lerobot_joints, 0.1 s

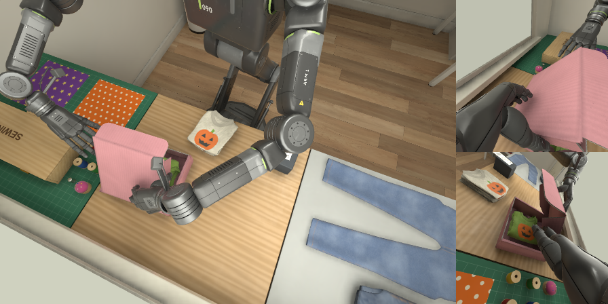R joints 85 38 -100 57 131 -64 -81, 561 -224 142, 0 0 -100, 6 100 0, 28, tips 55 104 74, 27 143 96, 5 152 104, -18 145 98, -40 123 85. L joints 63 25 -57 60 96 -65 -3, 571 75 156, -40 -44 -81, -82 57 9, 90, tips 16 5 125, 21 -99 125, 4 -99 125, -13 -100 122, -28 -99 105. Torso joints 326. Base. Camera 565 353 779, -30 -21 -93, -54 84 -1
{"right_j1.pos": 84.7, "right_j2.pos": 37.9, "right_j3.pos": -100.1, "right_j4.pos": 57.4, "right_j5.pos": 131.2, "right_j6.pos": -64.4, "right_j7.pos": -80.6, "right_grip.pos": 30, "right_thumb_x.pos": 55.1, "right_thumb_y.pos": 104.0, "right_thumb_z.pos": 74.3, "right_index_x.pos": 27.1, "right_index_y.pos": 143.2, "right_index_z.pos": 96.5, "right_middle_x.pos": 4.7, "right_middle_y.pos": 151.8, "right_middle_z.pos": 104.4, "right_ring_x.pos": -17.5, "right_ring_y.pos": 144.9, "right_ring_z.pos": 97.5, "right_little_x.pos": -40.1, "right_little_y.pos": 122.7, "right_little_z.pos": 84.6, "left_j1.pos": 62.8, "left_j2.pos": 25.4, "left_j3.pos": -57.3, "left_j4.pos": 59.6, "left_j5.pos": 95.8, "left_j6.pos": -64.5, "left_j7.pos": -3.2, "left_grip.pos": 93, "left_thumb_x.pos": 16.4, "left_thumb_y.pos": 5.5, "left_thumb_z.pos": 124.5, "left_index_x.pos": 21.1, "left_index_y.pos": -99.4, "left_index_z.pos": 125.3, "left_middle_x.pos": 4.3, "left_middle_y.pos": -98.8, "left_middle_z.pos": 125.5, "left_ring_x.pos": -12.5, "left_ring_y.pos": -99.9, "left_ring_z.pos": 121.8, "left_little_x.pos": -27.6, "left_little_y.pos": -98.8, "left_little_z.pos": 105.3, "t1.pos": 326.1, "forward.pos": 0.0, "left.pos": 0.0, "turn_left.pos": 0.0}

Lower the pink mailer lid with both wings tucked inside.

{"right_j1.pos": 84.7, "right_j2.pos": 37.7, "right_j3.pos": -100.2, "right_j4.pos": 57.4, "right_j5.pos": 131.2, "right_j6.pos": -64.6, "right_j7.pos": -80.8, "right_grip.pos": 31, "right_thumb_x.pos": 55.5, "right_thumb_y.pos": 104.0, "right_thumb_z.pos": 74.2, "right_index_x.pos": 26.9, "right_index_y.pos": 143.5, "right_index_z.pos": 96.7, "right_middle_x.pos": 5.8, "right_middle_y.pos": 157.7, "right_middle_z.pos": 96.5, "right_ring_x.pos": -17.5, "right_ring_y.pos": 144.6, "right_ring_z.pos": 97.1, "right_little_x.pos": -40.2, "right_little_y.pos": 122.7, "right_little_z.pos": 84.6, "left_j1.pos": 62.8, "left_j2.pos": 25.3, "left_j3.pos": -57.4, "left_j4.pos": 59.8, "left_j5.pos": 95.7, "left_j6.pos": -64.3, "left_j7.pos": -2.7, "left_grip.pos": 77, "left_thumb_x.pos": 18.5, "left_thumb_y.pos": -0.8, "left_thumb_z.pos": 125.7, "left_index_x.pos": 21.0, "left_index_y.pos": -98.8, "left_index_z.pos": 125.3, "left_middle_x.pos": 3.5, "left_middle_y.pos": -99.0, "left_middle_z.pos": 125.5, "left_ring_x.pos": -12.5, "left_ring_y.pos": -100.1, "left_ring_z.pos": 121.8, "left_little_x.pos": -27.7, "left_little_y.pos": -99.2, "left_little_z.pos": 105.2, "t1.pos": 326.1, "forward.pos": 0.0, "left.pos": 0.0, "turn_left.pos": 0.0}
